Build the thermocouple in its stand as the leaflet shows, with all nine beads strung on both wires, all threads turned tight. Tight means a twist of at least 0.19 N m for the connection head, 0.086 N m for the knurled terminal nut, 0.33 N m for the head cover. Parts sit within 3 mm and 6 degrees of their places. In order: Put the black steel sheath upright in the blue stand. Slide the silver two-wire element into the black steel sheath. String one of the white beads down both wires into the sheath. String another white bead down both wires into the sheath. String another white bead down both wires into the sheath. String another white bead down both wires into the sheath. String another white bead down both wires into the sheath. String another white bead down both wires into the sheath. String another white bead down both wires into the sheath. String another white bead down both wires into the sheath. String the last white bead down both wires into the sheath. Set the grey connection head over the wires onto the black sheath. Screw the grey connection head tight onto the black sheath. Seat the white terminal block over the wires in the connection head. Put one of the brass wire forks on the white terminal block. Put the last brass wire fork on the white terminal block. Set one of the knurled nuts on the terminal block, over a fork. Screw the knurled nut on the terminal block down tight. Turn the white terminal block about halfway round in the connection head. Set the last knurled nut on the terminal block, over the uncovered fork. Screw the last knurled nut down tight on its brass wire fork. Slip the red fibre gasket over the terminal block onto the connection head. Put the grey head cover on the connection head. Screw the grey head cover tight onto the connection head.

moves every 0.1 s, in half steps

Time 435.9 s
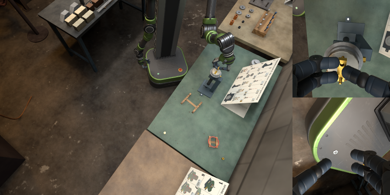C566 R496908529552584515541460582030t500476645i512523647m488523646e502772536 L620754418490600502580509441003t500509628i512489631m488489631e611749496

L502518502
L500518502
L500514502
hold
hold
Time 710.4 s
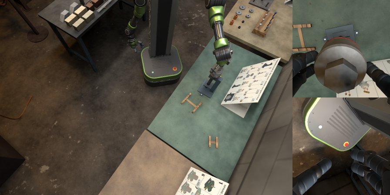C566 R479847535552584514543460581030t500476645i512523647m488523646e486711541 L618753415500600500582499557069t500543645i512457647m488456647e599678489

L505494507502622496500t500493500i500505500
L506494505503642494500t500490499i500506499m500507499
L506494501501648492500i500507499m500508499
L504494496499650494500t500490499
L505494494496648496500
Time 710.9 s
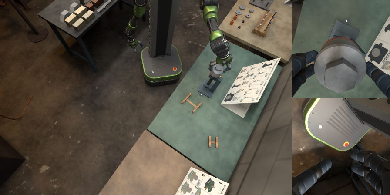C566 R479847535552584514543460581030t500476645i512523647m488523646e486711541 L619753415502600501592498461069t500543645i512457647m488456646e597694507

L503494494496640498500t500492500i500506500m500507500
L501496494496626500500t500494500i500505500m500505500
L498498496498596502500t500498500i500502500m500502500
L496500500500562504500t500501500i500499500m500499500
L496500502502516502500t500503500i500499500m500499500
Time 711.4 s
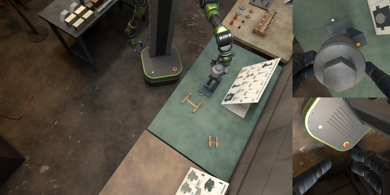C566 R480847535552584514543460581030t500476645i512523647m488523646e486711541 L619753414501600499543499410072t500543646i512455647m488454647e600700517

L498500504502472502500t500504500i500498500m500497500
L502498502498422500500t500505500i500497500m500496500
L504496500494384497500t500505500i500496500m500497500
L506494501494362495500i500498500m500499500
L506494503494354495500
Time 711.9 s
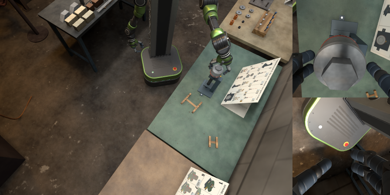C566 R479847535552584514543460581030t500476645i512523647m488523646e486711541 L619753415501600498584498445080t500549646i512451647m488451647e598697511

L505494507498352496500
L503494510500352496500t500496500i500504500m500504500
L503494512502360498500i500505500m500505500
L501496512504372500500t500495500m500505500
L499498510504398504500t500496500i500505500m500505500
